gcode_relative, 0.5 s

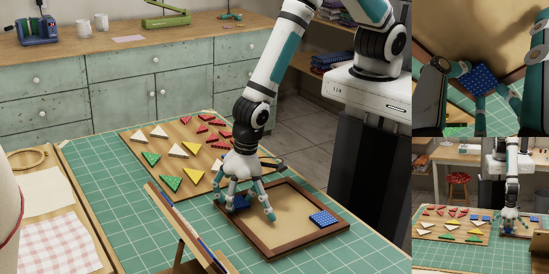R 593 -53 32, 10 -3 -99, 96 -26 11, 55, tips 0 -36 147, 107 -35 134, 21 29 147, -21 29 147, -108 -35 133. Base. Camera 1314 585 727, -61 -64 -47, -73 69 1

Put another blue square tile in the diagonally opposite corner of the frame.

G91 G1 X0.2 Y0.1 Z3.1 A0.0 B0.0 C0.0 S57.9
M100 (thumb) 0.0 -4.2 1.1
M100 (index) -3.4 1.4 3.7
M100 (middle) 0.6 2.6 0.2
M100 (ring) -0.5 2.5 0.3
M100 (little) -0.2 -0.3 -0.6
